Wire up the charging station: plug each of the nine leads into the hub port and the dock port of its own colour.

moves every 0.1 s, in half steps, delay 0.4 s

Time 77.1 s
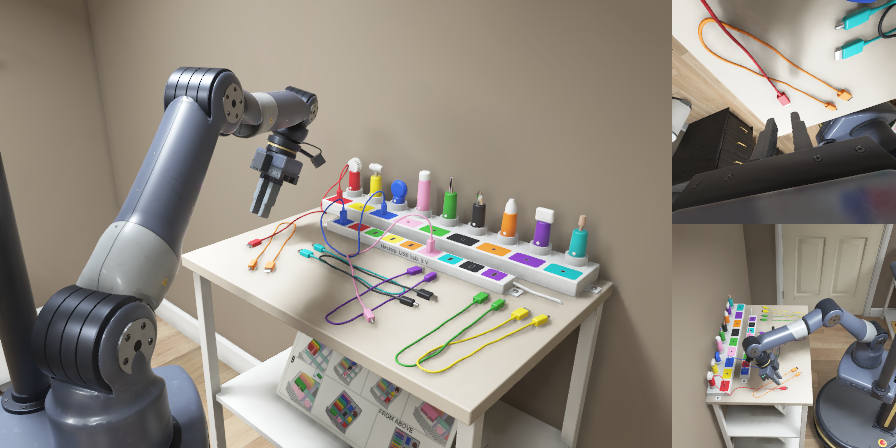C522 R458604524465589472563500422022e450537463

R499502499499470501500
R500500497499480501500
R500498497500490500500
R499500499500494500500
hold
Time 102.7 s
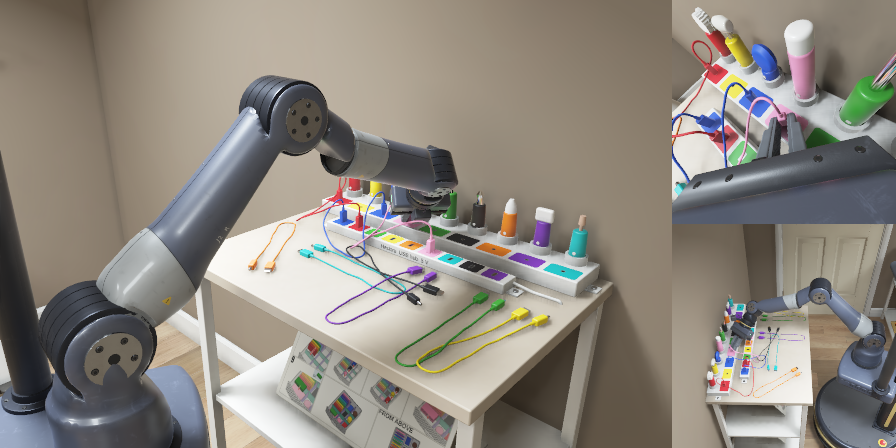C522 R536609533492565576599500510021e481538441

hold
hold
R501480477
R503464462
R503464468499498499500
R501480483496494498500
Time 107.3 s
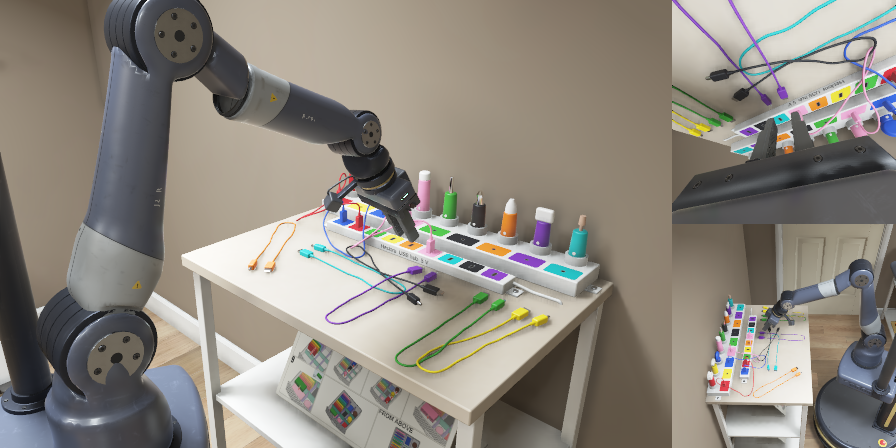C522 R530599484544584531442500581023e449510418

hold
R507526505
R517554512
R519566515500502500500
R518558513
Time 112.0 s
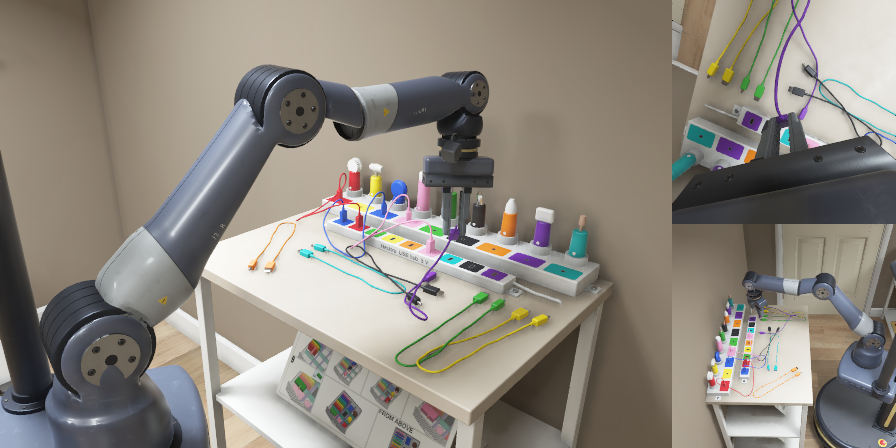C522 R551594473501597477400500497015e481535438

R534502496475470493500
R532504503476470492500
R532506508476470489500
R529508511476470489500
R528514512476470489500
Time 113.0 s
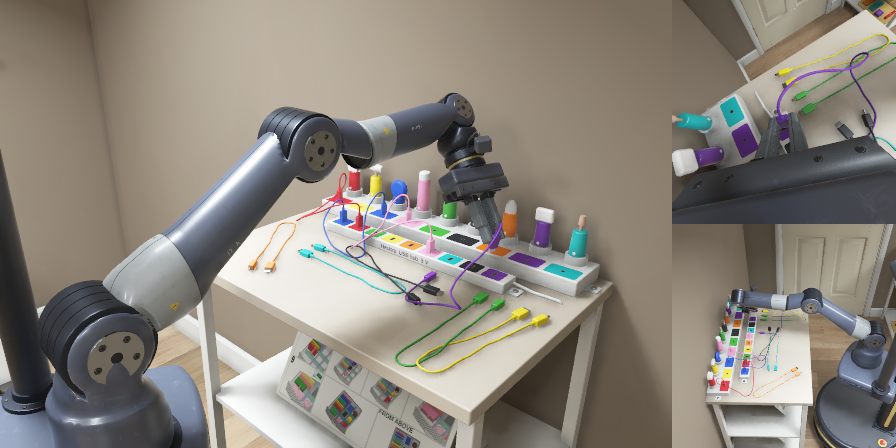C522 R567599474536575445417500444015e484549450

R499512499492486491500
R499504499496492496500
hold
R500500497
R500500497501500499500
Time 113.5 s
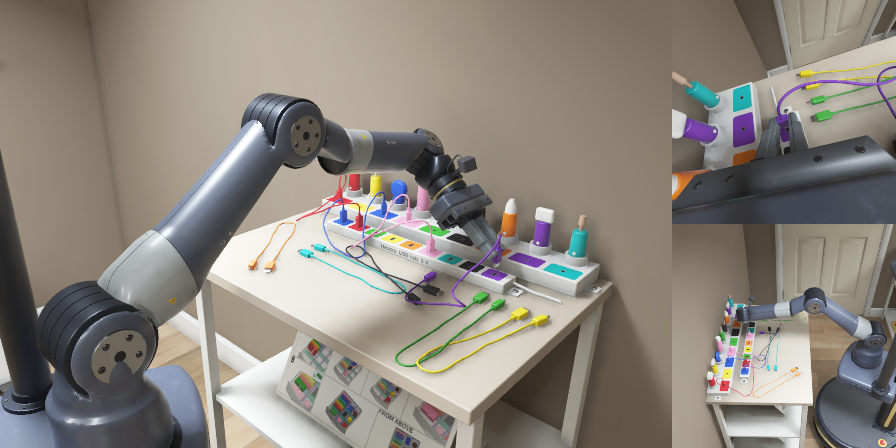C522 R568605475555562445430499429015e479544451

hold
R497496497
hold
hold
hold
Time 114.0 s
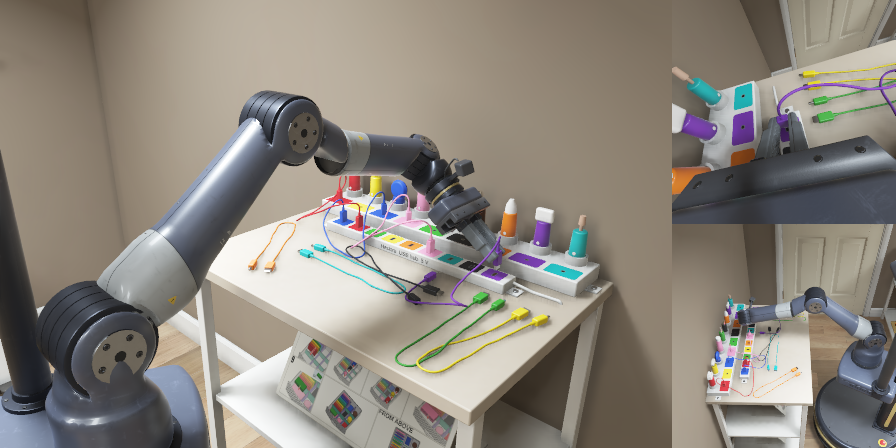C522 R569605476557562446431500428015e479544451

hold
hold
hold
hold
hold
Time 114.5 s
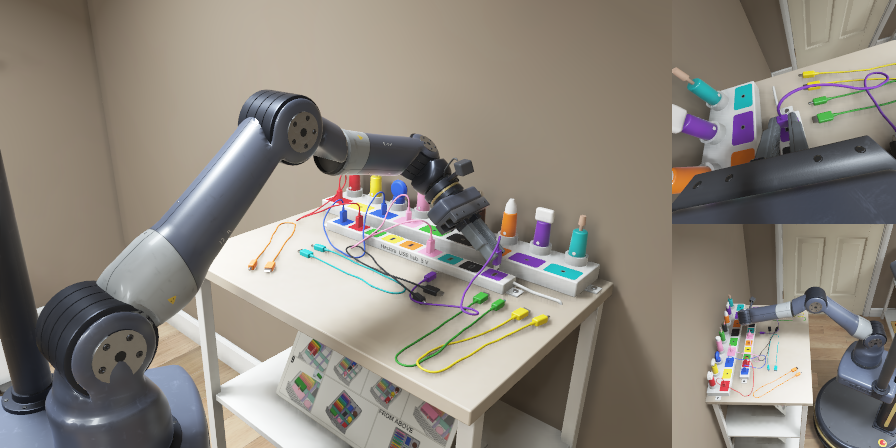C522 R568605475556562446431500428015e478544451

hold
hold
hold
R497502497501500501500
R494506497503502503500
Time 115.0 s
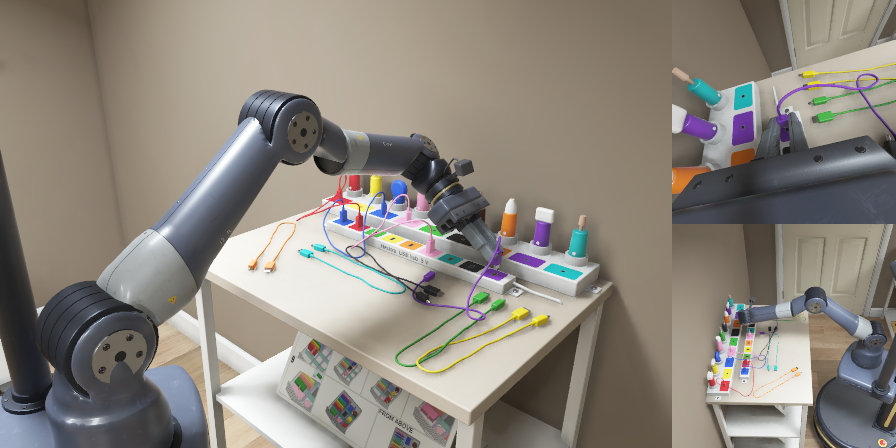C522 R568605475556562446431500428015e478544451

R494508497503502503500
R497508497
R500510497
R500512497
R499516499
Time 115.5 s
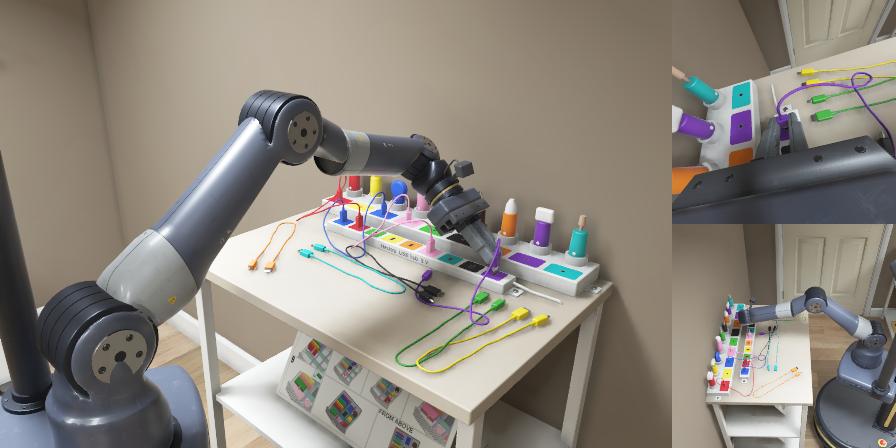C522 R568607475555564446430500428015e479544451

R497520497
R497526497
R497528497
R499526499
hold
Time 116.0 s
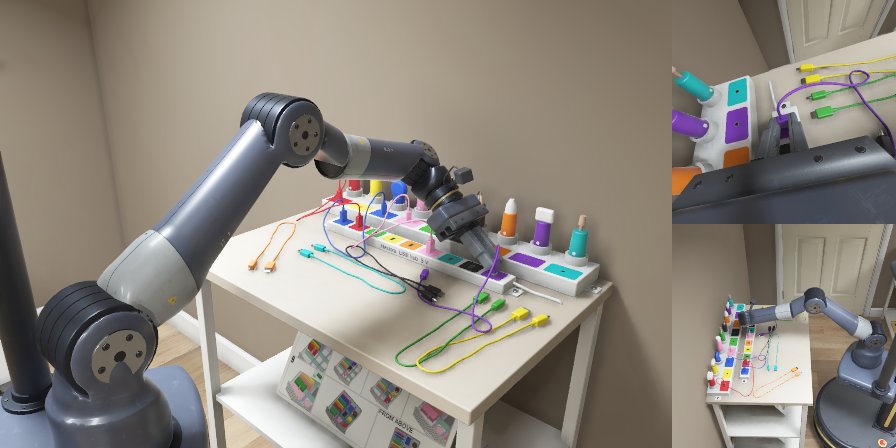C522 R568610475556563446430500428015e479545452

hold
R500512497
R500502497503500506512
R500498497
hold
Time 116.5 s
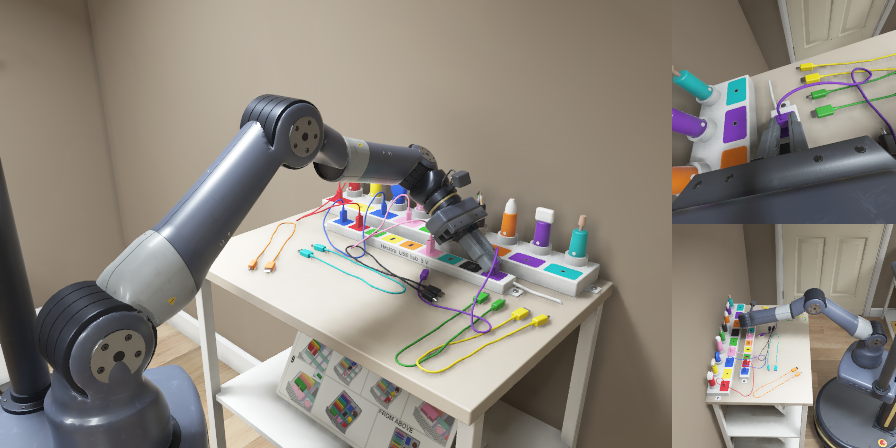C522 R568610475556562445430500429015e479546452

hold
hold
hold
R484480512
R471464524
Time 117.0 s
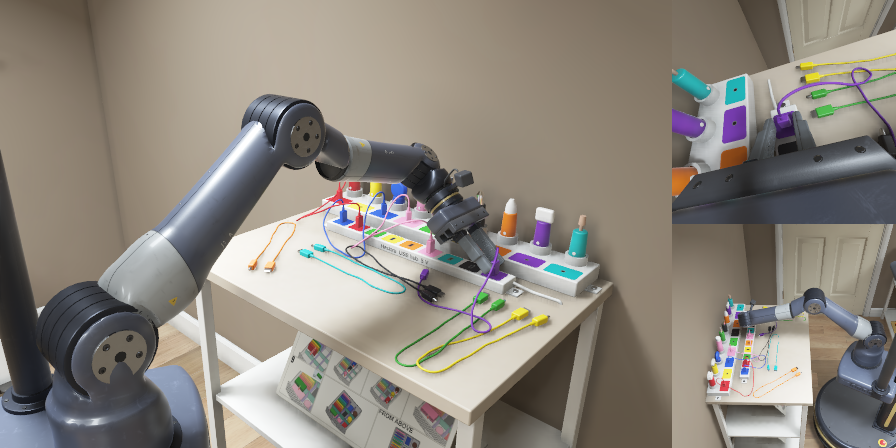C522 R568610475555564446430499429027e479545452

R475468520501500501500
R488482508504504504500
R493484504510512510500
R491478503518520516491
R490476504523522519500
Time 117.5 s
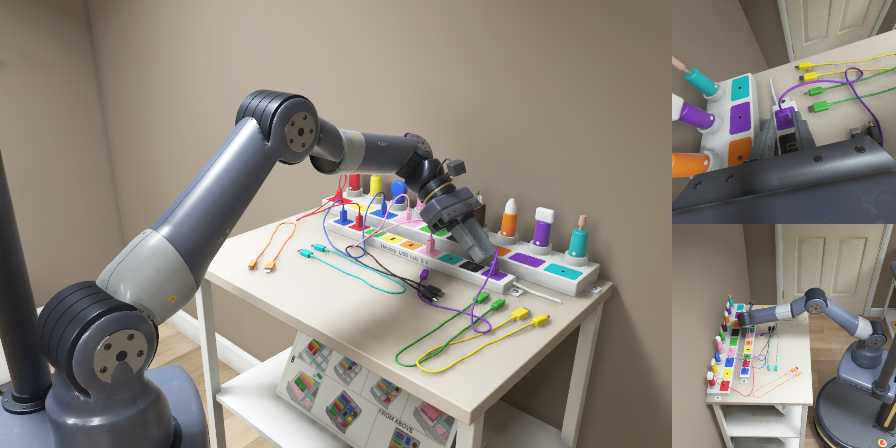C522 R564605479554565446430499429027e477544452

R490476501525522518500
R489474500525524518500
R487476498526524517500
R485480498526524517500
R480480496528524515500
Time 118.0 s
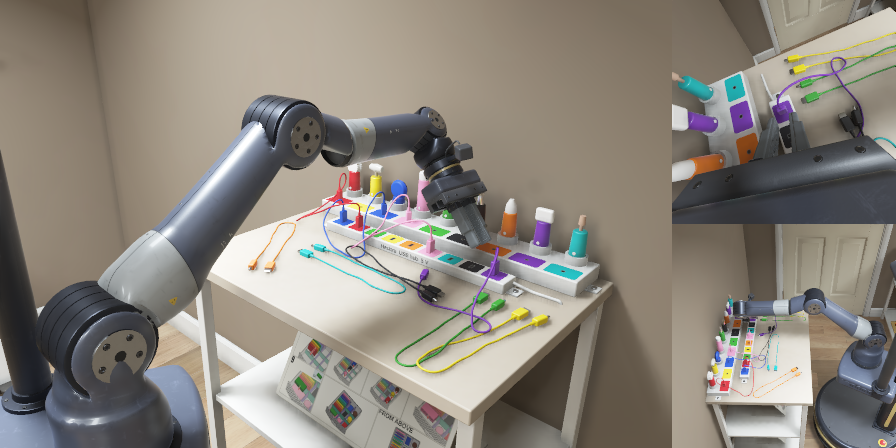C522 R562599481534581452418500442018e480546452

R477486496528524512500
R473488495528524512500
R473492495529524511500
R473494495531524510500
R473496495531524510500
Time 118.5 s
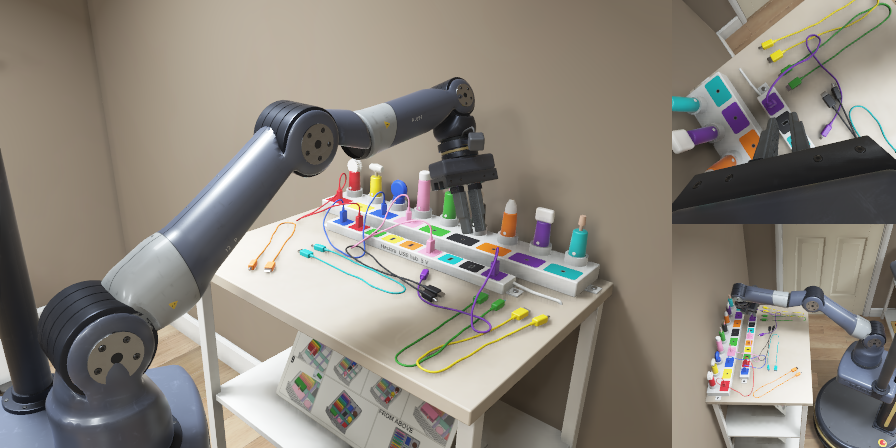C522 R557595481515593467408500460018e484545447

R473498495529524508500
R473498495530524505500
R472496496531524504500
R472496496532524503500
R473498495531522501500
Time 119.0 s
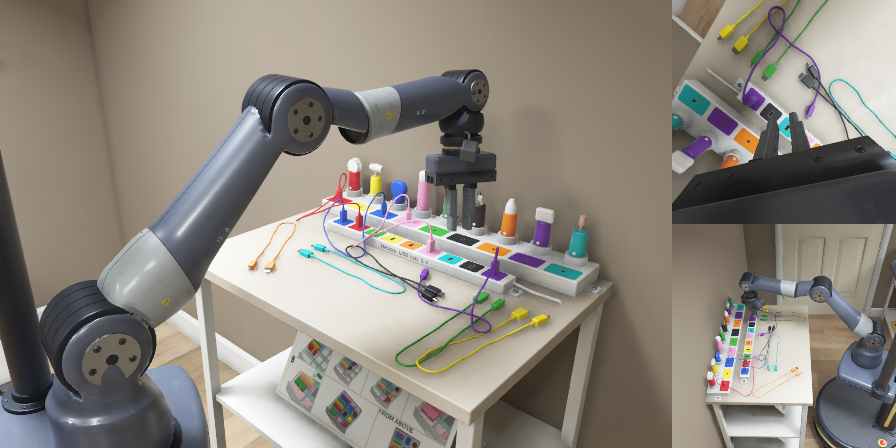C522 R550594480501600495401500483018e481534437

R473498495533522500500
R473498495531524498500
R472498496531524498500
R472502496530524497500
R476508495530522494500
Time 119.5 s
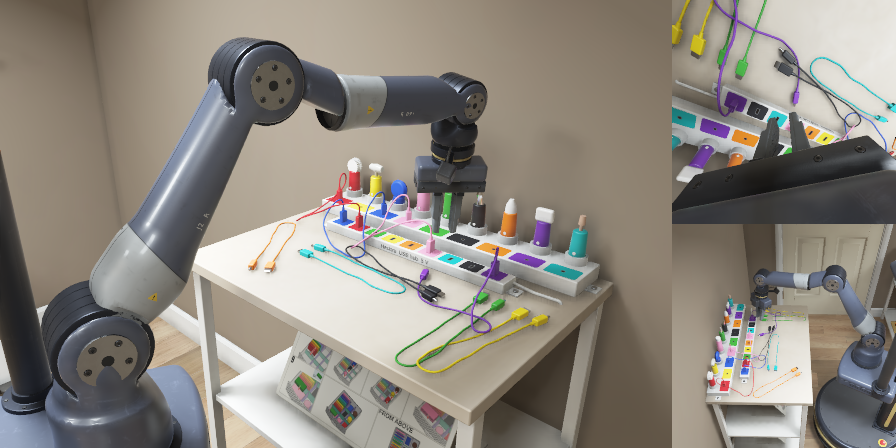C522 R543594479502597524400500505018e472522425

R482514495530522494500
R489518497531522493500
R496520498530522491500
R499516499522518491500
R500510497514512495500
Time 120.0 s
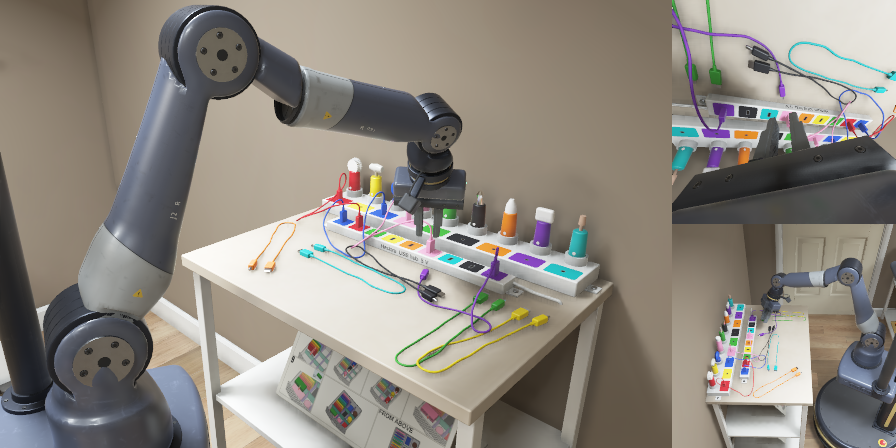C522 R537597479514586549404500527018e461514416

R497504497509506497500
R499500499504504499500
hold
hold
R499500499
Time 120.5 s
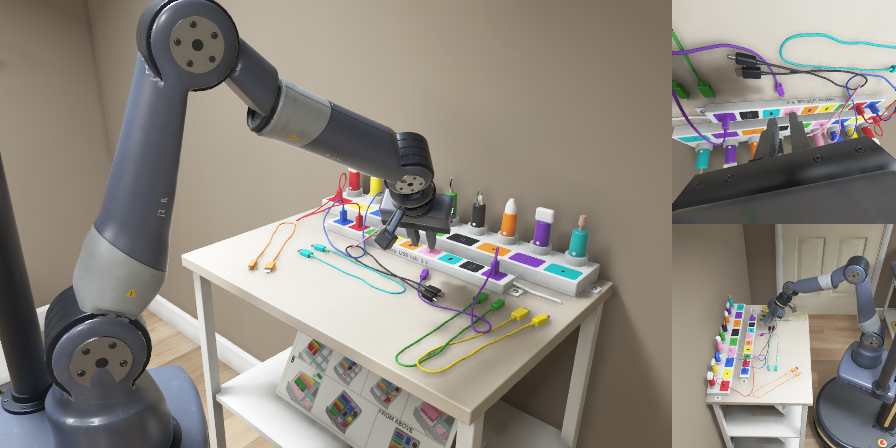C522 R537600479525576560408500538018e458512413

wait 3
R503524509
R506550519500498500500
R508564523
R508558520
R502546511
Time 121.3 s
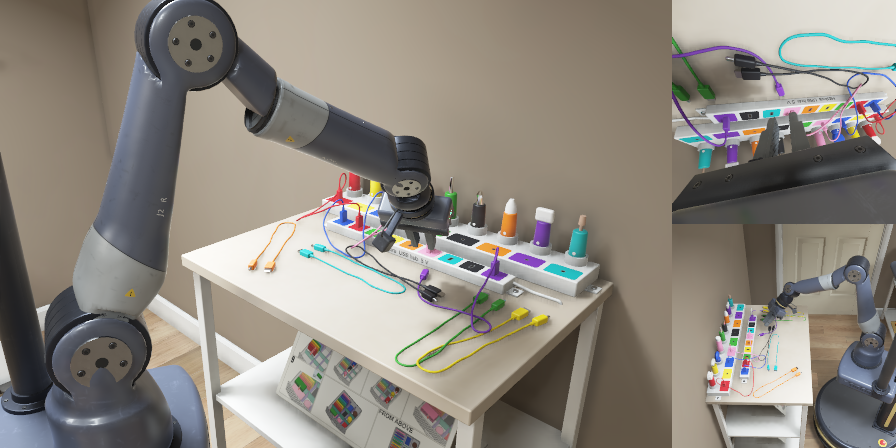C522 R537602480525576560408500539018e459512414

R500530503
R499518499
R499512499
hold
hold
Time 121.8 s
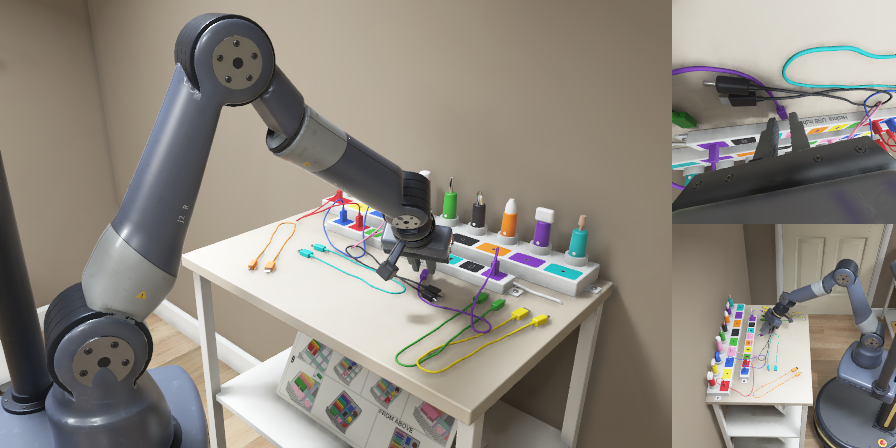C522 R538616484525576560407500538018e467518420

R499498499499500499482
hold
hold
hold
hold
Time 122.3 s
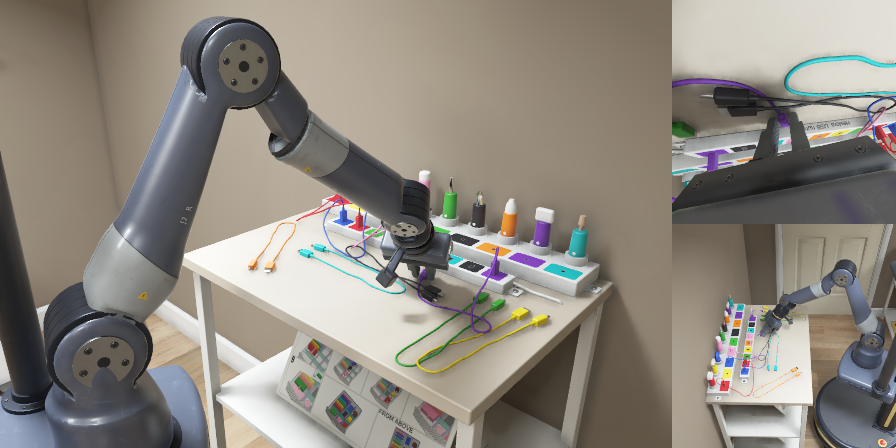C522 R538618484525576560408500538013e468518420

R500492497
R499486499
R499476499
R499472499
R499480499
hold
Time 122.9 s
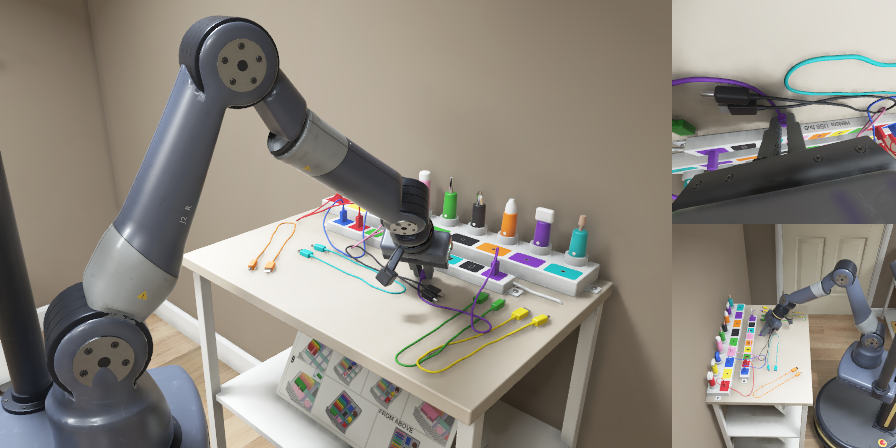C522 R538616484525577559408501538011e467518420

hold
hold
hold
hold
R500492497500502500500
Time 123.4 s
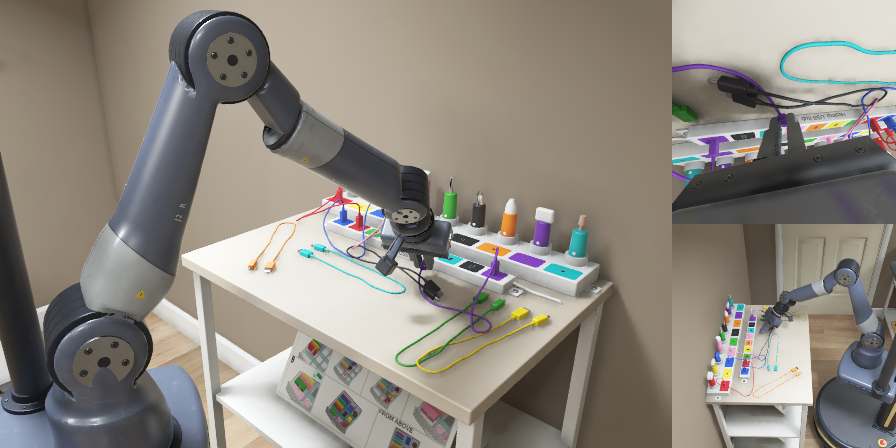C522 R538613484525577559408501538011e465516419

R501486499499506501500
R500478500493516504500
R500474500487526507500
R500470500484530509500
R500472500484532509500
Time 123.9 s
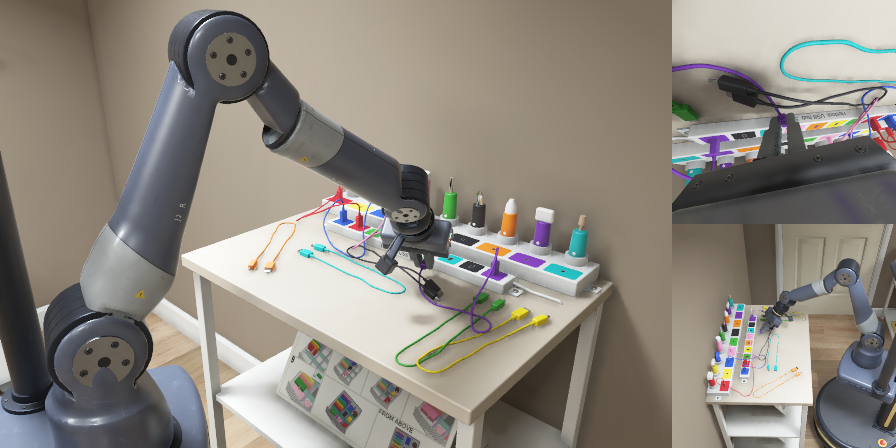C522 R539611484526578557409500541011e464516418

R500474497485534511500
R500474497485534511500
R503476497487534512500
R501480499488534514500
R503482497490534515500
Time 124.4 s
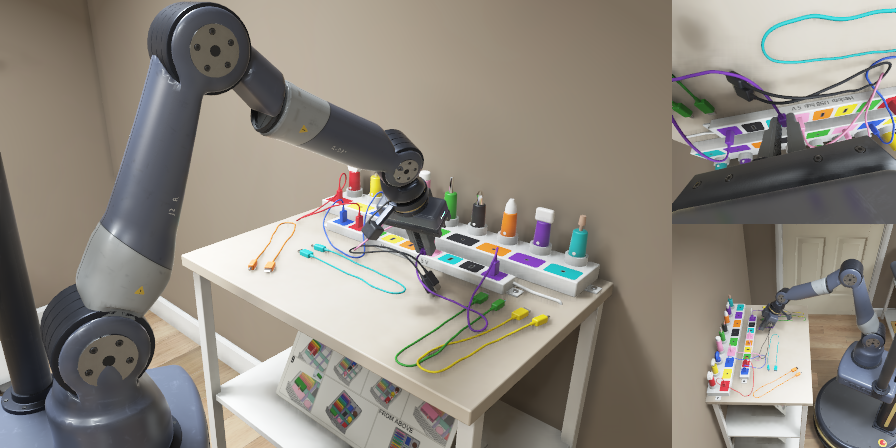C522 R539605484532586539422500563011e459514420

R502482496490534515500
R502482496490534515500
R503482497491534517500
R504486496492532518500
R503484494492532518500
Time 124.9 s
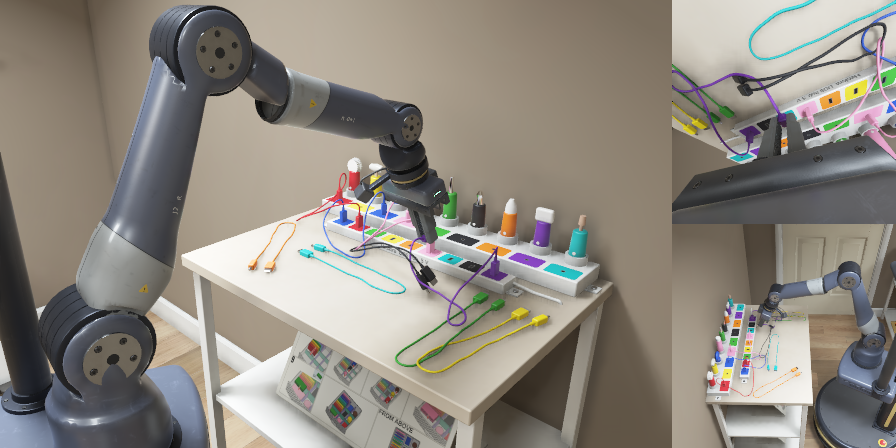C522 R539599483529594517449500586011e460516424

R503484494494534517500
R505486493497534517500
R506486492498534518500
R506486492498532518500
R506486492498532518500
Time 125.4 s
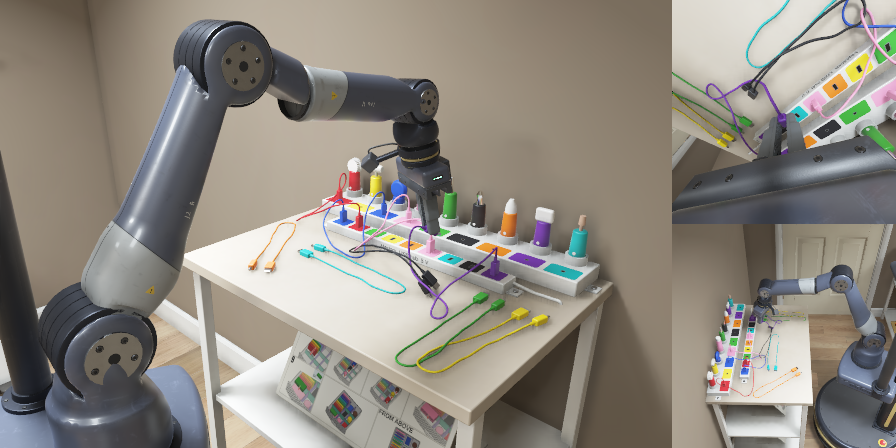C522 R540595483518598504475501597011e465520430

R507486490501534518500
R508488488502534520500
R509488486504532519500
R510490485504532519500
R512490483505532517500
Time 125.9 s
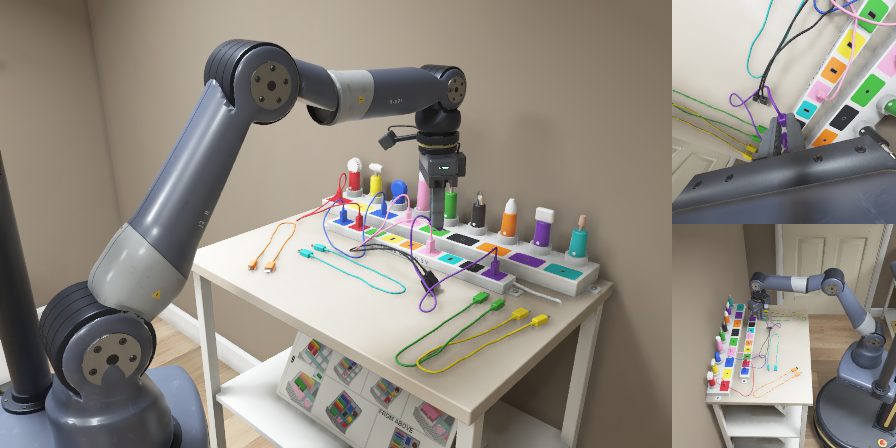C522 R542592481501600500506500600011e474527433

R513492482505534517500
R515492484508534517500
R518492481508534517500
R519494479509532516500
R522494482511532515500
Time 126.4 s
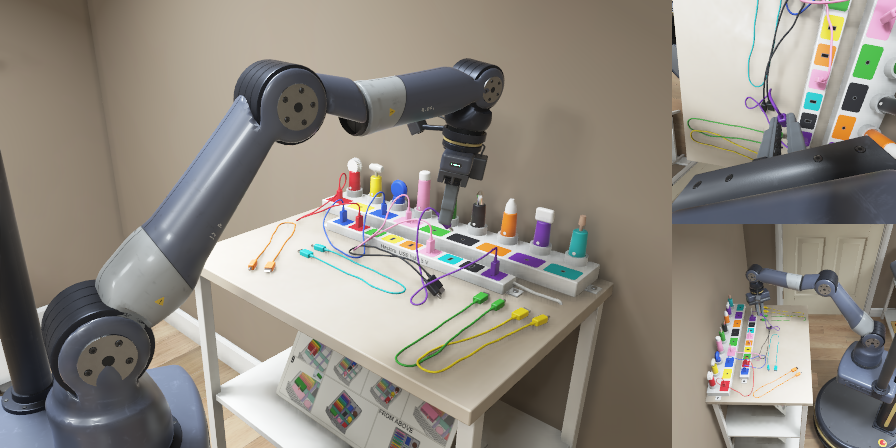C522 R545589477485599506536500593011e482533431

R526496481512534516500
R529498481512534516500
R532498484512534513500
R536498491514532512500
R540500496515532510500
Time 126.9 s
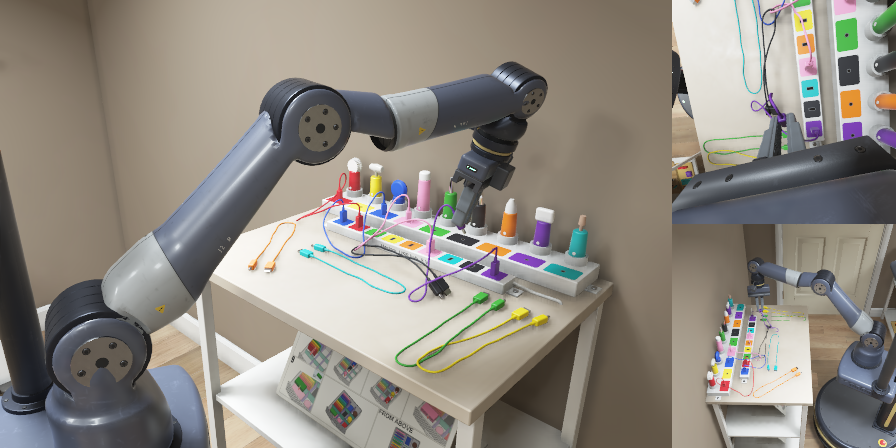C522 R552588473474594521563500578011e490538427

R542500504515534510500
R545500510517534509500
R546504517518534508500
R547504522518534508500
R549508526517532506500
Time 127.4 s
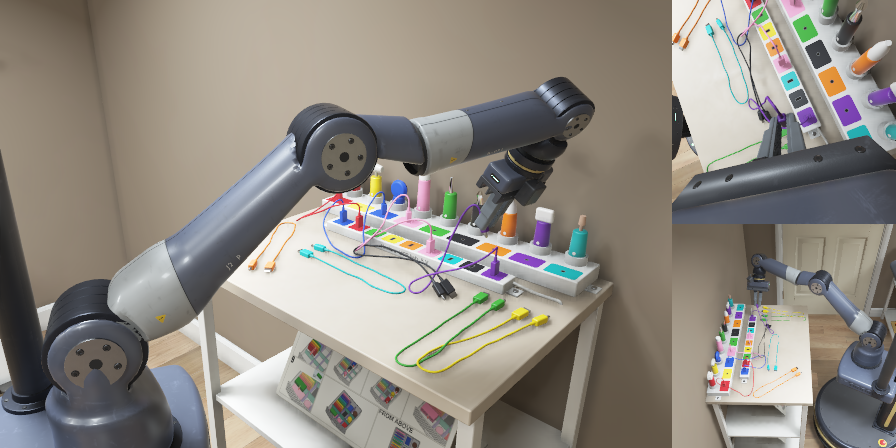C522 R562588471473587541584500555011e498546422

R550514530518532505500
R548520534520534504500
R545528537518534502500
R540542534518534502500
R532550528518532499500
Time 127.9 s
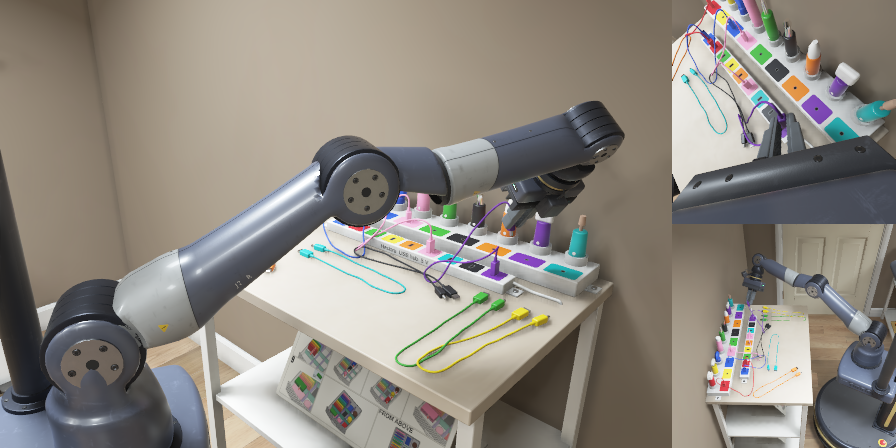C522 R575590478483577562596500527011e505555420

R518542516516526499500
R505528506510518499500
R500514500504510499500
R499506499
R499502499500502500500
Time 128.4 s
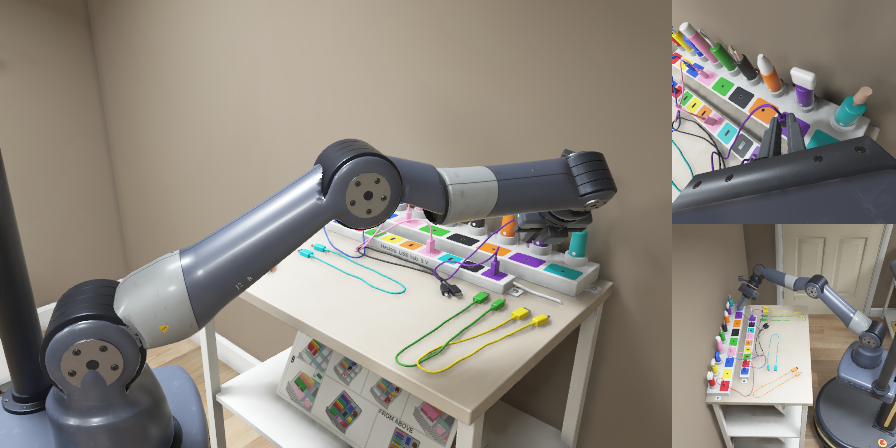C522 R585601486502565576600500498011e503553420

hold
hold
hold
hold
R497500500
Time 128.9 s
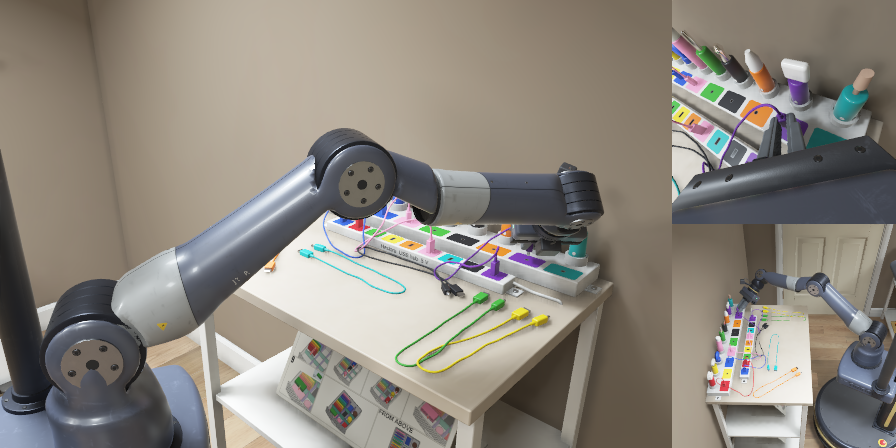C522 R585604486506563577600500493011e502551419

R496502498
R496504498
R499506499
R499510499
R499512499
R499516499
R497524497
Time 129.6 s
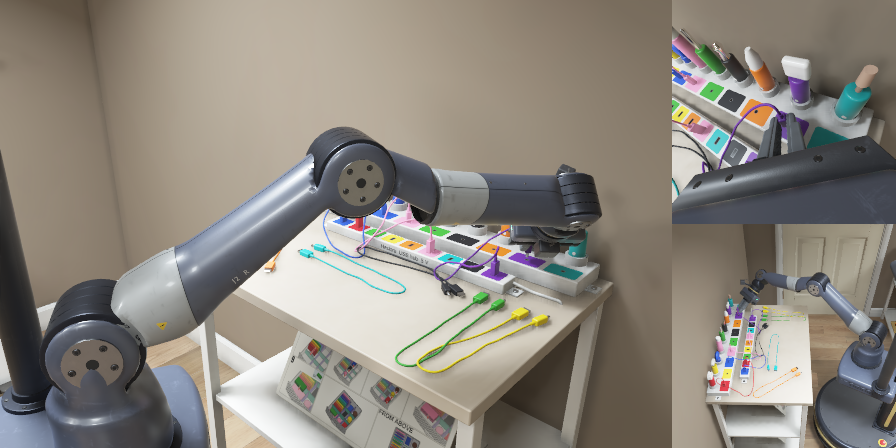C522 R585605486506563577600500493011e502551419

R497530497
R497534500499500501500
R497530500
hold
hold
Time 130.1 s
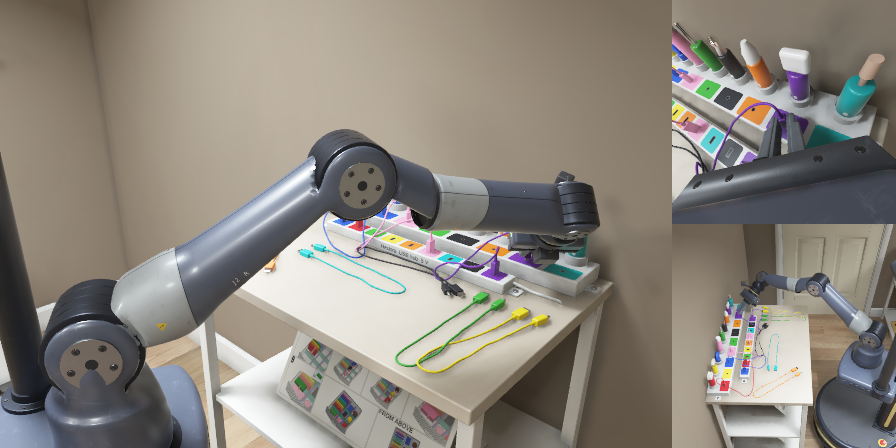C522 R585608486506562578600499493011e503552419

R497512500
R497500500494500503512
R497498500
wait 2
R497496497
hold
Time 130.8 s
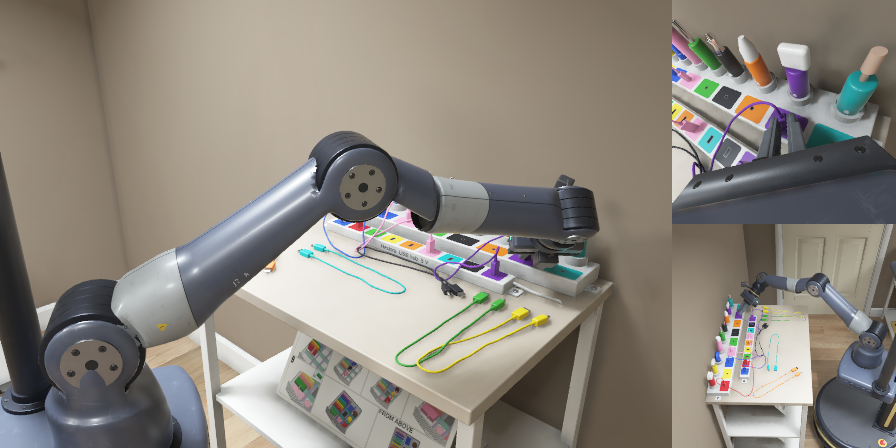C522 R585608486506563578600500492023e503552419

hold
hold
R499480479
R497464462
R496464463499498499500
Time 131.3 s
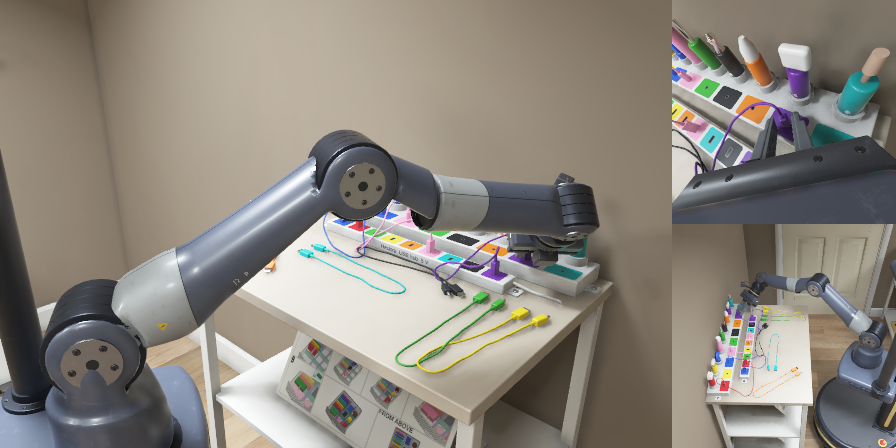C522 R585608486506563577600500492023e503552419

R495474480494498500500
R495468488483498502500
R492456488470498503495
R486452488463498501500
R478454491463498501500
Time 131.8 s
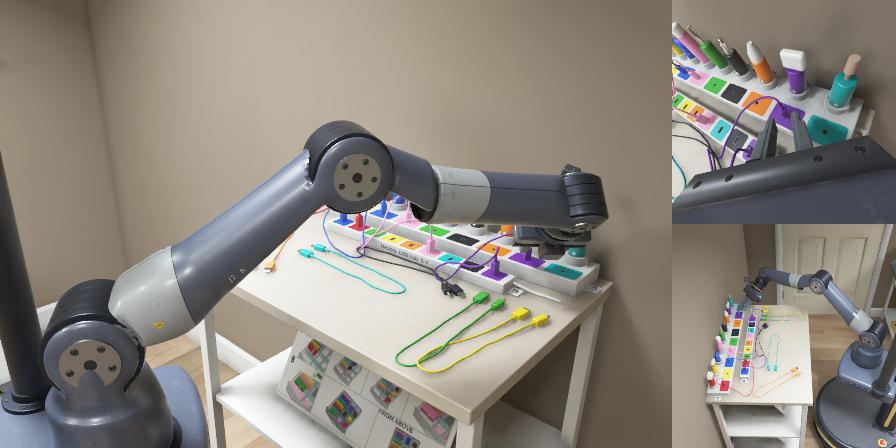C522 R585602480506565576600500493023e501548416

R468460495463498501500
R458470496463498501500
R452480495463496501500
R448488494463496501500
R448494494463496501500
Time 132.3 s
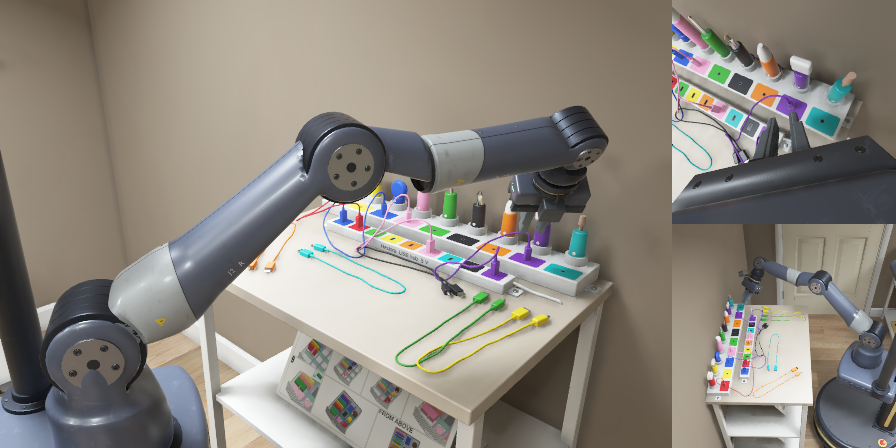C522 R579590477503587549600500495018e498546421

R448496494463498501500
R448498494462498500500
R448498494462496500500
R447500492462496500500
R448504494463496501500
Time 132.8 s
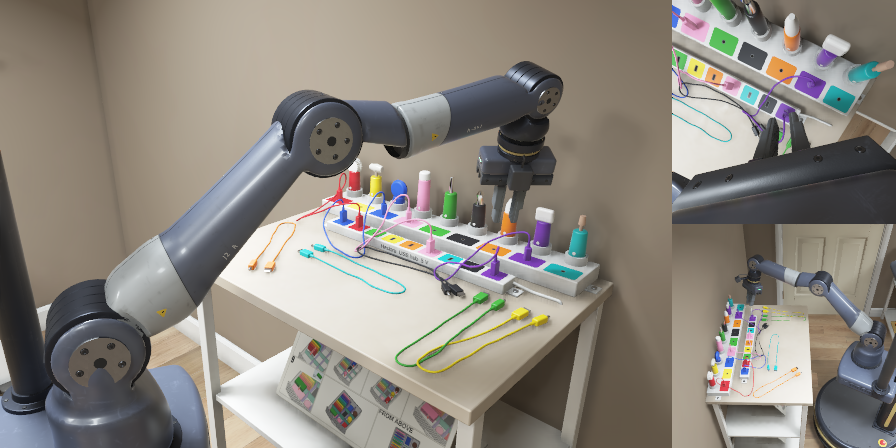C522 R567588476501598520600500497018e490540429

R448508494463496501500
R451514494462496500500
R456524494462496500500
R468536495463494499500
R479544495463494499500
